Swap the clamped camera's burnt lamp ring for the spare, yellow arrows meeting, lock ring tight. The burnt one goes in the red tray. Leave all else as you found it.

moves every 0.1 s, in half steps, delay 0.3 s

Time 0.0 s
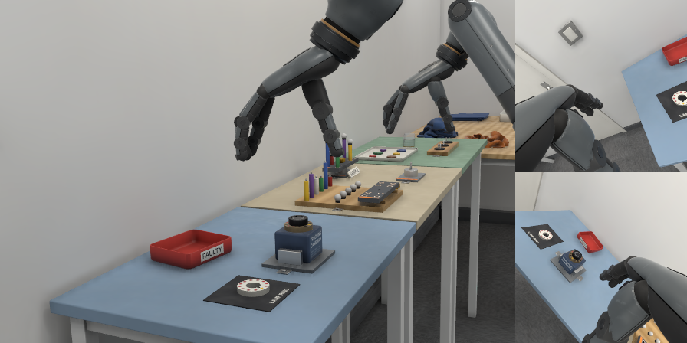C511 R581535557499600499402500521096t517487622i529606624m506607625r482607621e633543493 L510527449500600500598500479096t517513622i529394623m506393625r482393621e553470357

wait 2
Lr501511502
Lr504542495
Lr505564468
Lr504554450
Lr501527455
hold
Lr500501492
Lr500500495
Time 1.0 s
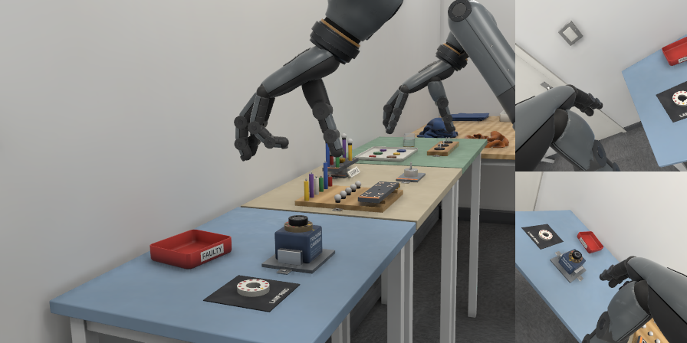C511 R581535557499600499402500521096t517487622i529606624m506607625r482607621e633543493 L510527449500600500598500479096t517513622i529394623m506393625r487455594e553470357

Lr500499496
Rr501490501
Rr504458495
Rr505436468
Rr504446448
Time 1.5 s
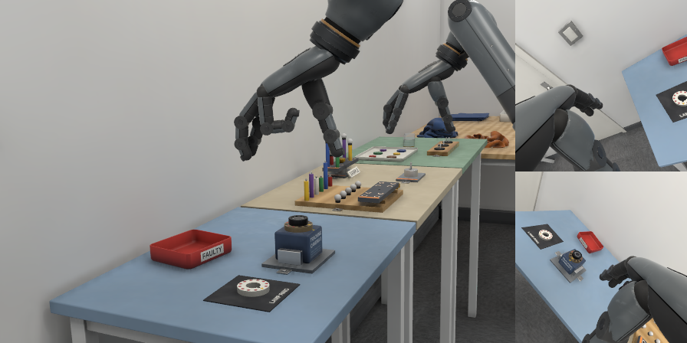C511 R581535557499600499402500521096t517487622i529606624m506607625r482607621e633543493 L510527449500600500598500479096t517513622i529394623m506393625r487460567e553470357

Rr501474452
hold
Rr500500492
Rr500500497
B503500496
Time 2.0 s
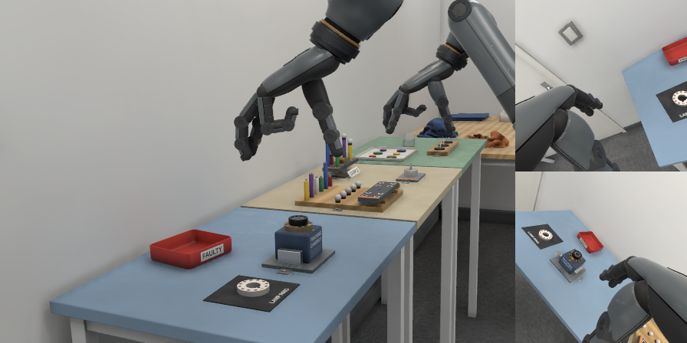C511 R581535557499600499402500521096t517487622i529606624m506607625r487540571e633543493 L510527449500600500598500479096t517513622i529394623m506393625r487460567e553470357

B512500485
B523499470
R494504504 L493504506 B534499455
R492506508 L489506510 B542498444
B550497436
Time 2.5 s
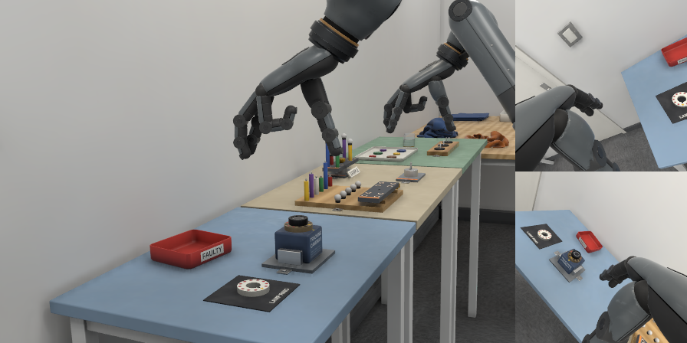C511 R582535559499600500403499524096t517487622i529606624m506607625r487540567e630543495 L509526453500600501597501477096t517513622i529394623m506393625r487460567e545470362

L498502506 B554496430
R503500503 B556496429
B556496430
B553497434
B548497440
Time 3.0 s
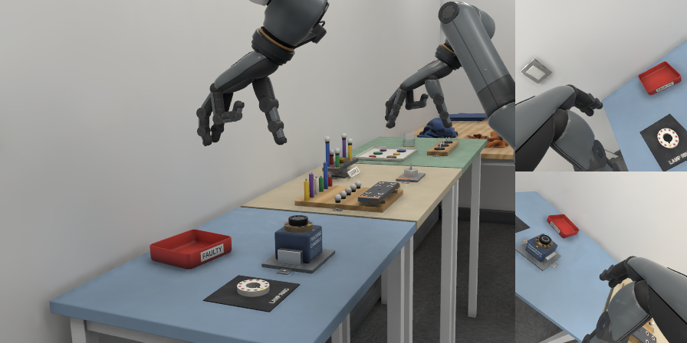C511 R587535581499600500411500546096t517487622i529606623m506607625r487540566e620543508 L491527496500600500589500455096t517513622i529394623m506393625r487460567e504470400

B540498449
B531498460
R504498495 B521499475
L506494492 B510499489
R501496492 L502496490
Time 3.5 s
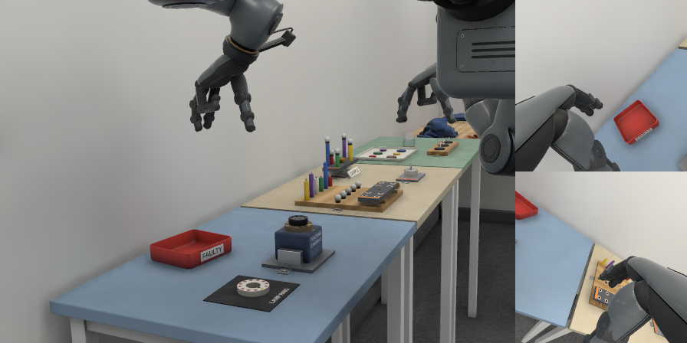C511 R597536602500600499424500565096t517487622i529606623m506607625r487540566e613543521 L484528541501600500576499435096t517513622i529394623m506393625r487460567e476470441

hold
hold
R499500502
hold
R498502504
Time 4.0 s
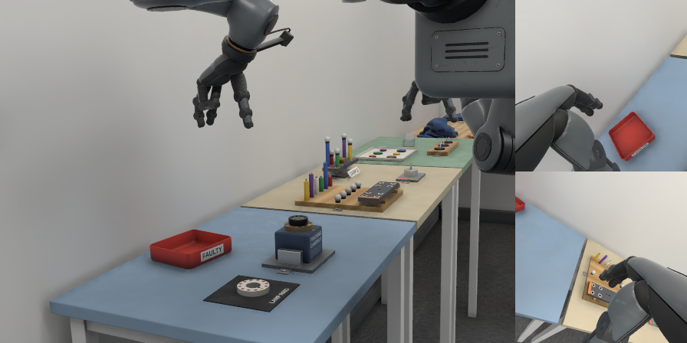C511 R599535603499600500426500567096t517487622i529606623m506607625r487540566e612543522 L484527546500600500574500433096t517513622i529394623m506393625r487460567e474470444

hold
hold
hold
B500500500
R499508502e500506500 L499508502e500506500
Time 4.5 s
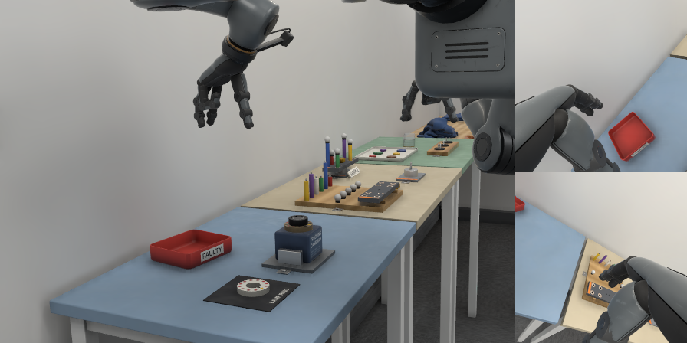C511 R599535604499600500426500568096t517487622i529606623m506607625r487540566e612543522 L484527546500600500574500433096t517513622i529394623m506393625r487460567e474470444

R499520502e500520500 L499520502e500520500
R500534500e500534500 L500534500e500534500
R501546498e500542496 L501546498e500544500
R501552498e501544492 L501552498e500548500
R500548500e502542494 L500548500e500544500
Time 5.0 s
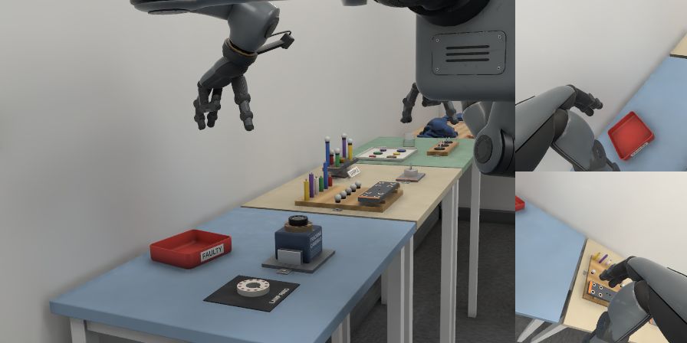C511 R599537604499600500426500568096t517487622i529606623m506607625r487540566e612545522 L484529546500600500574500433096t517513622i529394623m506393625r487460567e474472444

R500542500e500540500 L500542500e500540500
R500538500e499540502 L500538500e500540500
R500538500e499540502 L500540500e500540500
R500536500e501540503 L500538500e500540500
R500534500e500540504 L500534500e500538500
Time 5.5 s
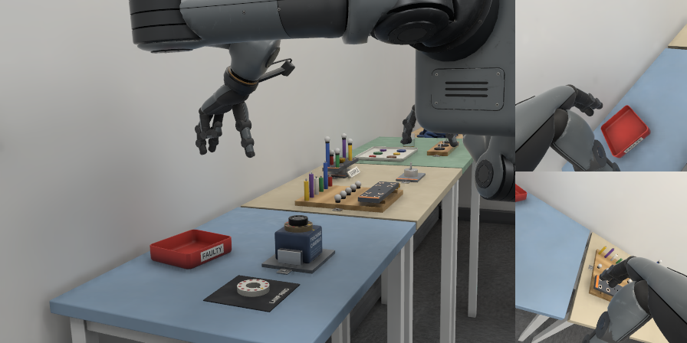C511 R599552603499600500426500568096t517487622i529606623m506607625r487540566e612559521 L484543546500600500574500433096t517513622i529394623m506393625r487460567e474486444

R500524500e498538510 L502524501e500532500
R500510500
hold
hold
hold
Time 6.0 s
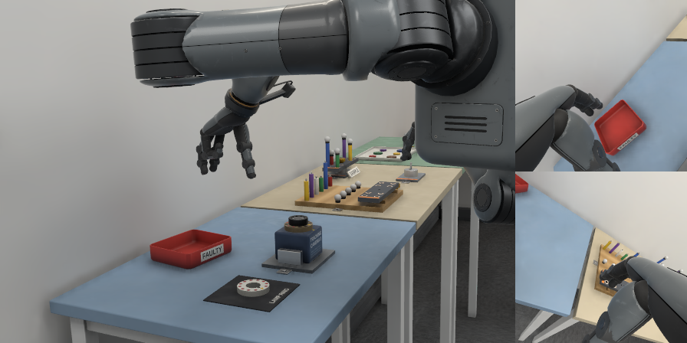C511 R599560603499600500426500568096t517487622i529606623m506607625r487540566e612568522 L484552546500600500574500433096t517513622i529394623m506393625r487460567e474495444

hold
R490488502502482501500t500503501i500497501m500497500e527502523 L517506501502504501500
R476474505501460503500t500508502i499492501m500491500e555502550 L540512502501510503500
R465460507501440503500t500512502i499489501m500488500e590492580 L566516504501518503500
R457450508499426502500t500510501i499488500m500488500e614476604 L583522505500524500500
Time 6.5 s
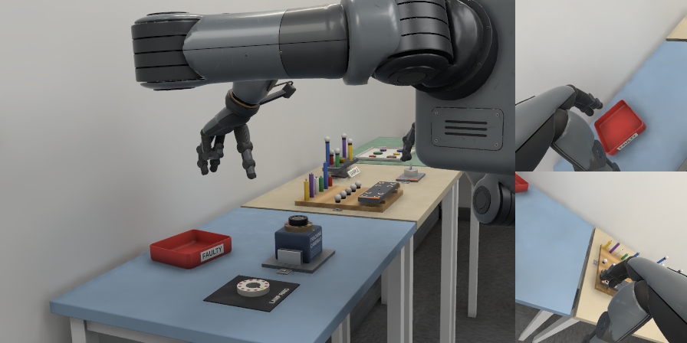C511 R598560603499600500425499566096t517487622i529606624m506607625r487540566e614568524 L484552546500600500574500433096t517513622i529394623m506393625r487460567e474495444

R454446506497420501500t500511500i499489500m500488500e606454613 L595530506500530500500
R454446506497424501500t500510500i500495500m500495500e578442608 L601536509500532500500
R463456506499438502500t500503500i500495500m500495500e551446585 L589542506500528500500
R474468504498456504500t500504500m500497500e534456558 L566544502501524498500
R487482501498476504500t500506500i500496500m500496500r500500499e520474530 L539542501501516498500
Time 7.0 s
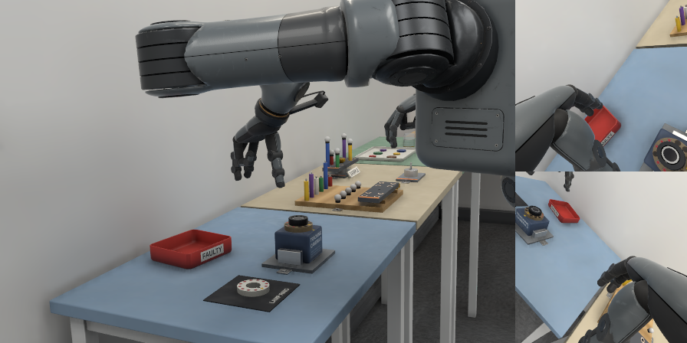C511 R588547605499600500400499510072t517502624i527589625m506590625r487540566e639560551 L505558547499600501558502418096t517513622i529394623m506393625r487460567e475499451

Rt500500499i500499500m500498500r500500501 L515534500500508500500
Rt500503500i500497500m500497500r500501500 L503520499
R498500499t500499500i500501500m500499500r500500501
Rm500501500
Rt500499500i500501500m500501500
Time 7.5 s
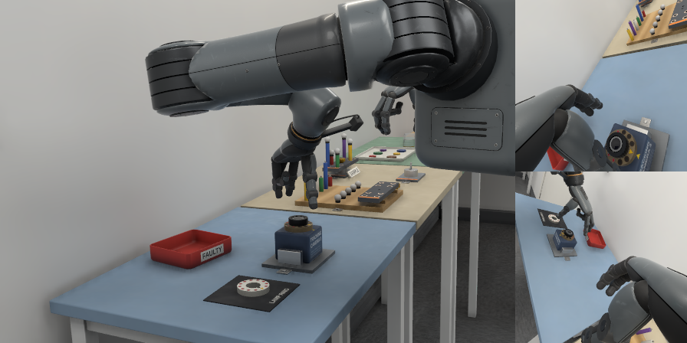C511 R583541606498600499402498482061t517508624i527586625m506586625r487540566e643553559 L518569548499600501544501410096t517513622i529394623m506393625r487460567e476505455

L501502498t500497501i500502501m500503500
L502510496t500492502i499508501m500508500
L502520496501500498500t500488502i499511501m500512500
L501524498t500490501i499511500m500512500
L501524498t500489500i499511500m500512500
L500520500t500490500i499512500m500512500
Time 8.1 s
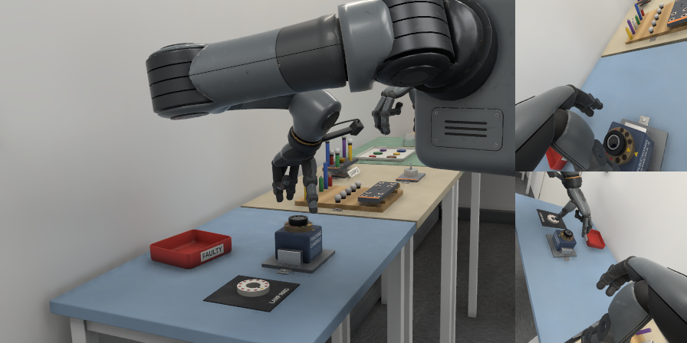C511 R583541606498600499402498482062t517508624i527586625m506586625r487540567e643554559 L518571548499600501544501410093t517508623i528400625m506398625r487460567e476506454

L500514500t500490500i499512500m500512500
L500510500t500489500i499512500m500512500
L501508498t500490500i499512500m500512500
L501506498t500491500i499512500m500512500
L500504500500498500500t500491500i499511500m500512500
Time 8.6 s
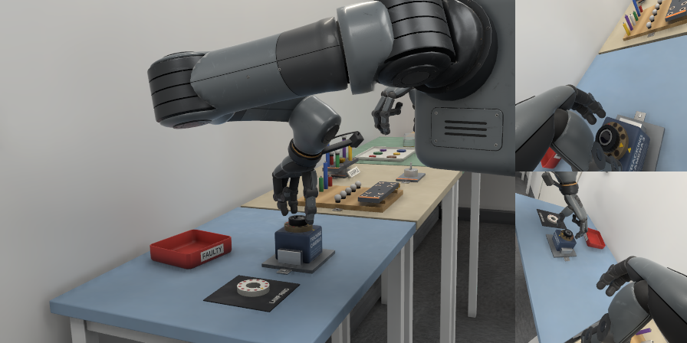C511 R583541606498600499402498482062t517508624i527586625m506586625r487540567e643554559 L518576548500600501544501410058t517492624i527418625m506417625r487460567e477508454

L500502500500496500500t500490500i500499500m500501500
L502502496500492500500t500490500i500498500m500498500
L502502496500480500500t500495498i500506498m500505498r500500499
L501500498500464500500t502486496i499515497m500513496r500500497
L499500502500444500500t503476492i498521495m500520493
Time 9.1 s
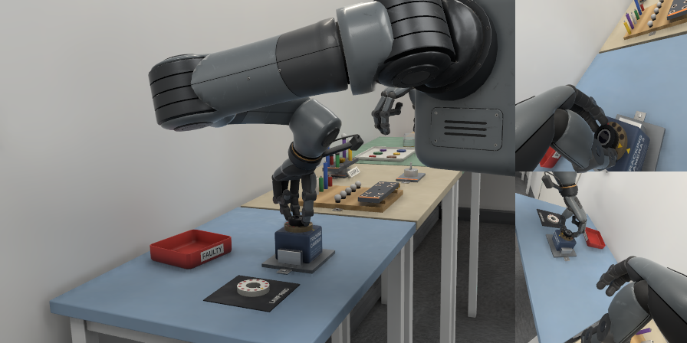C511 R583541606498600499402498482062t517508624i527586625m506586625r487540567e643554559 L518577548500600502545502411035t517480624i526429625m506429625r487460567e477509455

L502500501498426499500t503474492r500500497
L505500498498410499500t503472491i498519495m500517494r500500497e537514581
L505500498497400501500t504471491r500500497e543480601
L504500500497394501500r500500497e547458603
L503500499497394501500r500500497e550454591
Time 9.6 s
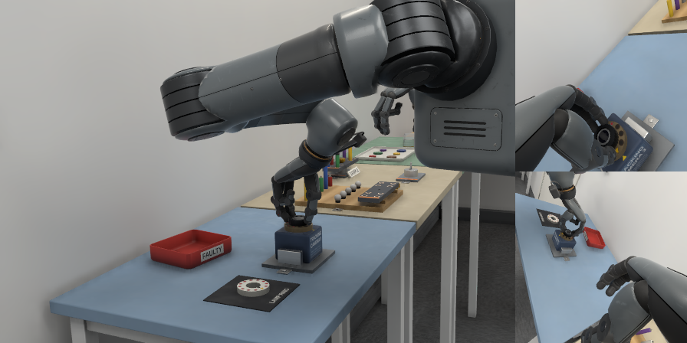C511 R583541606498600499402498482062t517508624i527586625m506586625r487540567e643554559 L517577548500600501578501437031t516478623i526430625m506431624r487460564e481514463

L503500499498394499500e553458579
L503502499500394500500r500499497e550460565
L501502498500394500500e547468553
L501500498498394499500e540474539
L501502498498396499500r500499499e534482532
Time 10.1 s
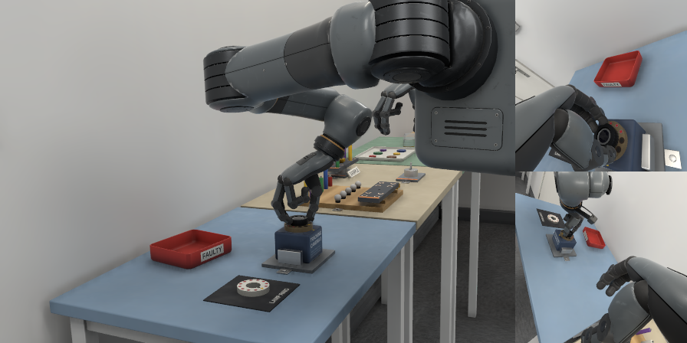C511 R583541606498600499402498482062t517508624i527586625m506586625r487540567e643554559 L517577548499600500592501539031t517478623i526430625m506431624r487460559e496503491

L500502500500396500500
L500500500501394498500
L500500500501394498500
R500500500 L500502500501394498500
L498502499501394498500
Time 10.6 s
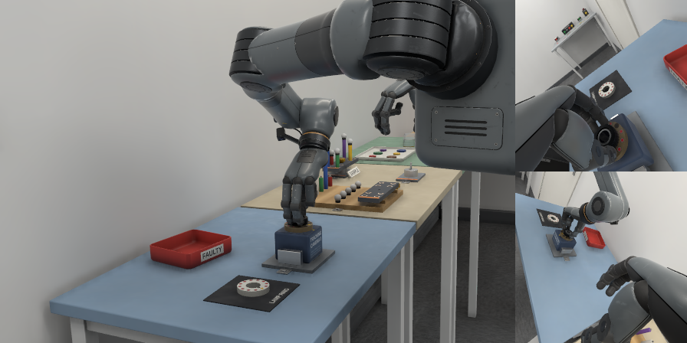C511 R583541606498600499402498482062t517508624i527586625m506586625r487540567e643553559 L517577548498600499517501598031t517478623i526430625m506432624r487458557e502502496

L498502499500396500500
L498502499500396500500
L498502499501396498500
L499502497503394499500
L499502497503394499500
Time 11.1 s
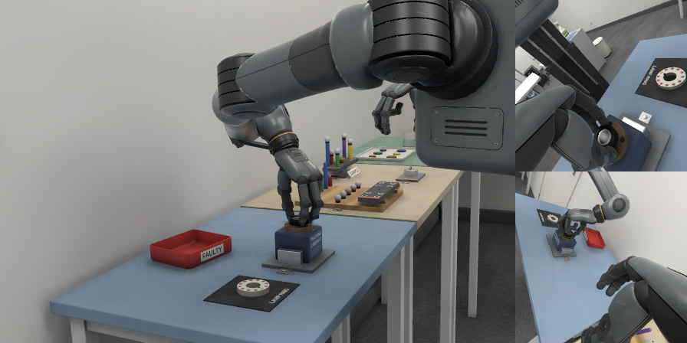C511 R583541606498600499402498482062t517508624i527586625m506586625r487540567e643553559 L517577548500600499427501568031t517479623i526431625m506432624r487458557e492511485

L497502497501396498500
L497502497500396500500
L497502497502396501500
L500500496503410499500
L500500496503430499500
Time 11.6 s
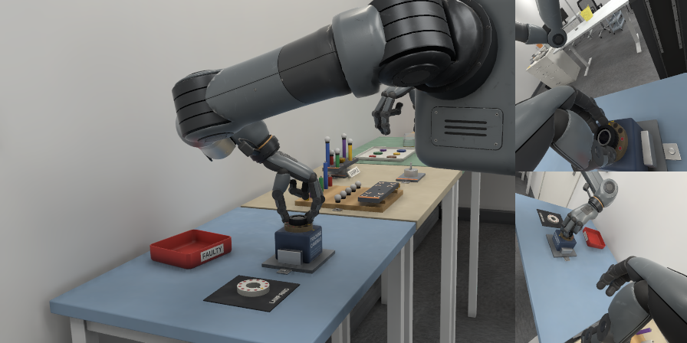C511 R583541606498600499402498482062t517508624i527586625m506586625r487540567e643553559 L517577548501600499403501476031t516479623i526431625m506432624r487458557e480514460

L500500496503460499500
hold
hold
hold
Lt502485497i499509498m500508498
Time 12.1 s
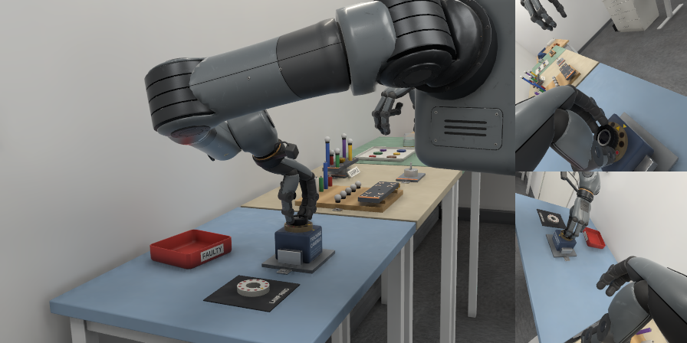C511 R583541606498600499402498482062t517508624i527586625m506586625r487540567e643553559 L517577548502600501436502423031t516479623i526431625m506431625r487458557e476510449

L497500497501506503500t500501500i500501500m500501500
L497502497501516503500i500499500m500499500
L497502497499528502500t500502500i500499500m500499500
L497502497499550502500t500502500i500499500m500498500
L498504499501574503500t500503500i500499500m500498500
L498504499500592500500t500505500i501495499m500494499r500501504
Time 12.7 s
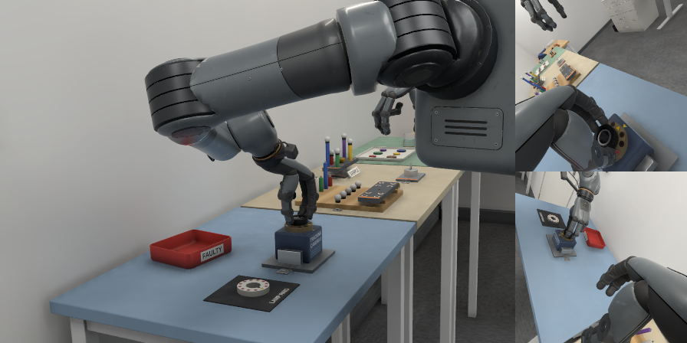C511 R583541606498600499402498482062t517508624i527586625m506586625r487540567e643553559 L517577548501600501431502428035t516480623i526428625m506429625r487458557e477511451

L500500500500604500500t501503500i501494499m500494499r500501505
L501498503500606500500t501501500i500496499m500495499r500502506
L501498503499606502500i500499500m500499500r500501506
L502500501501606503500m500501500
L502500501501606503500
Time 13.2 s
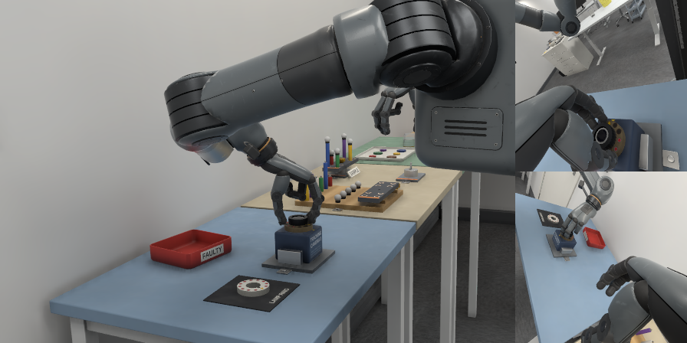C511 R583541606498600499402498482062t517508624i527586625m506586625r487540567e643553559 L517577548502600500400502498046t516484623i526422624m506422625r487459561e484514470

L499500502501606503500i500501500
L499498502500608504500r500500501
L500498500500608504500
L502498501501606503500e531452539
L500500500499606502500
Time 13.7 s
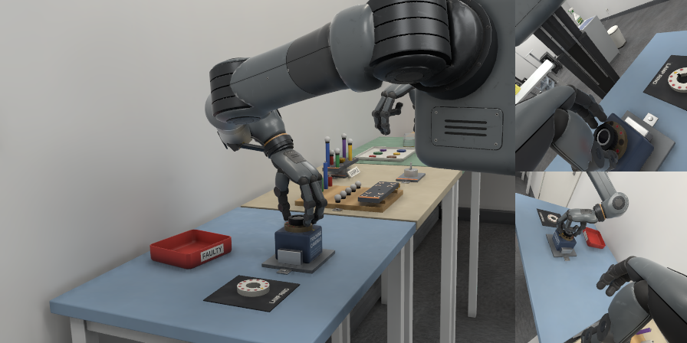C511 R583541606498600499402498482062t517508624i527586625m506586625r487540567e643553559 L517577548501600500445501584045t517484623i526423624m506422625r487460566e498508491

L500500500499606502500
L500498500502606501500
L500498500502606501500
L501498498500606500500
L501498498500604500500
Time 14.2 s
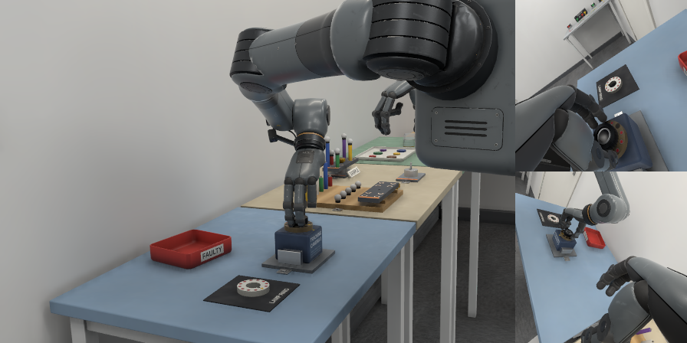C511 R583541606498600499402498482062t517508624i527586625m506586625r487540567e643554559 L518577549499600499533501594045t517484623i526423624m506423625r487460567e503498497

L501500498500604500500
L501500498500604500500e472454468
L501498498500604500500
L501498498500606500500
L502500496500604500500
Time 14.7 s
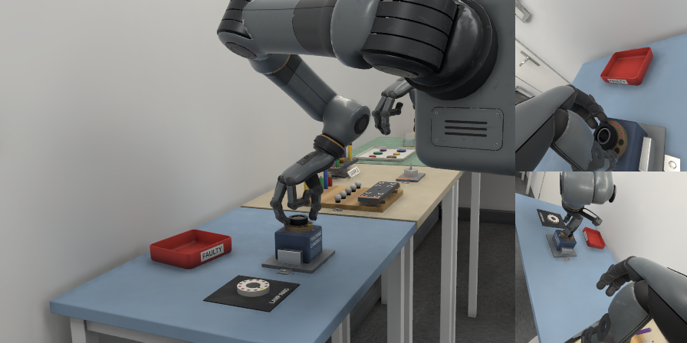C511 R583541606498600499402498482062t517508624i527586625m506586625r487540567e643553559 L518577548499600501599501512045t517484623i526423624m506423625r487460567e497481492

L502500496502602501500
L499498497502588501500
L498498499500570500500
L498500499501540498500
L500500500501514498500
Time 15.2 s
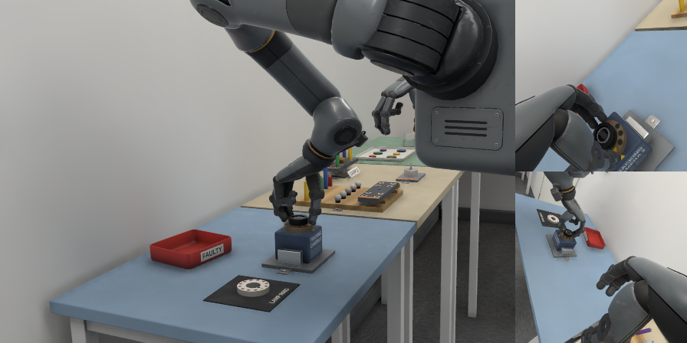C511 R583541606498600499402498482062t517508624i527586625m506586625r487540567e643553559 L518577548499600502565502424045t517484623i526423624m506423625r487460567e488470478

hold
hold
L499500502500492500500t500497500i500502500m500503500
L499500502500486500500t500492500i499508500m500508500
L499500502500478500500t500498500i500503500m500503500
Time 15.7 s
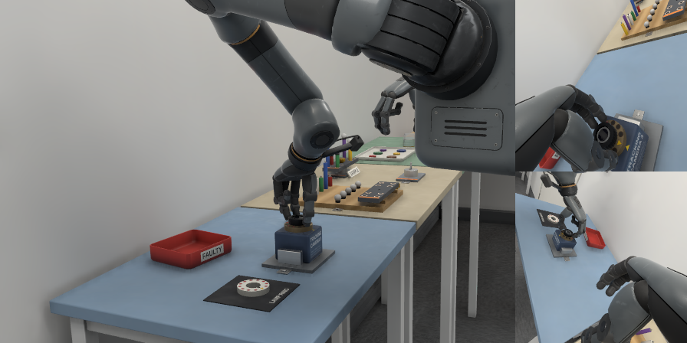C511 R583541606498600499402498482062t517508624i527586625m506586625r487540567e643553559 L518577548500600502543502410045t517484623i526423624m506423625r487460567e487469475

L499500502500466500500t501492499i500503500m500503499r500500499
L502500501498444499500t501483496i500507498m500507497r500500497
L502500501498424499500t502480495i499509498m500508497
L501500503500410500500t502480495i499510498m500508498r500500497
L499500502499400502500t503478494i499511498m500510497r500500497
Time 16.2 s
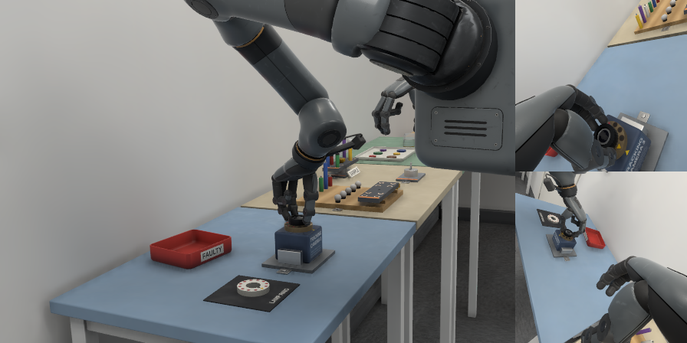C511 R583541606498600499402498482062t517508624i527586625m506586625r487540567e643553559 L518577548500600502563501422035t517478623i526427625m506427624r487460566e489472479

L499500502499396502500t503476492i499513497m500511496r500500497
L499500502500396500500t504474492m500511496r500500497
L500500500500396500500t504471491i499516496m500515496r500500497
L498500499500396500500t504472491
L498500499500396500500i499517496r500499498
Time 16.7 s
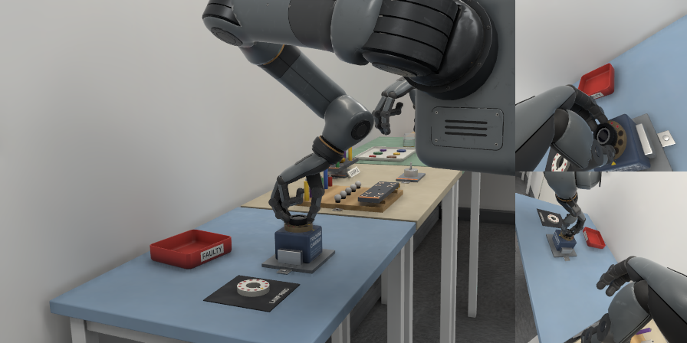C511 R583541606498600499402498482062t517508624i527586625m506586625r487540567e643553559 L518577549499600501600501501031t516476623i526428624m506428624r487460561e497484492

L498502499500396500500
L498502499500398500500
L499502497500398500500r500499499e506534501
L499502497501396498500e499522497
L499502497501396498500
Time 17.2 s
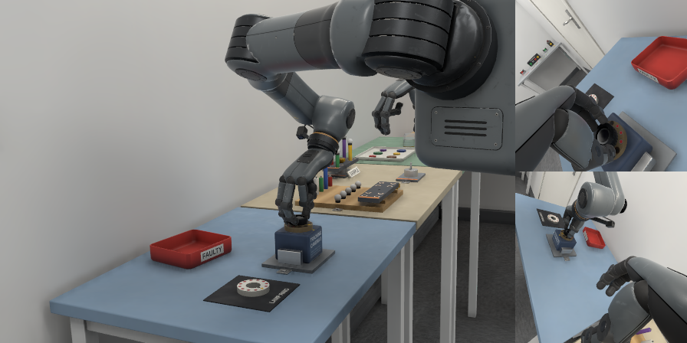C511 R583541606498600499402498482062t517508624i527586625m506586625r487540567e643553559 L517577549499600500553501585031t517476623i526428624m506429624r487459558e502498497

L499502497500396500500t503471490i499516496m500513495r500499499
L499502497500396500500
L501504498502396501500
L501504498502396501500
L501502498500396500500
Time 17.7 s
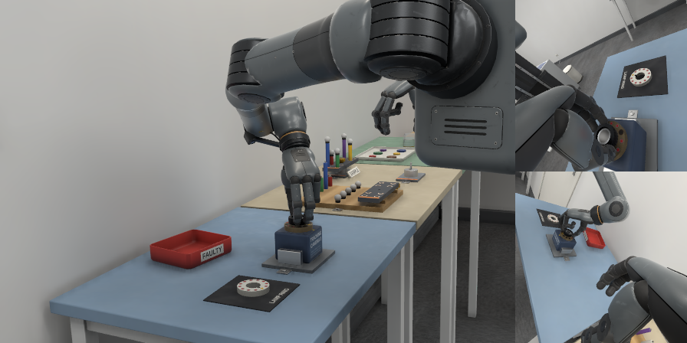C511 R583541606498600499402498482062t517508624i527586625m506586625r487540567e643553558 L517577549500600499458501591031t517477623i526429624m506430624r487458557e498506492

L499502497500396500500e444524408
L499502497502396501500
L501502498502396501500
L501502498502396501500
L501500498504398500500
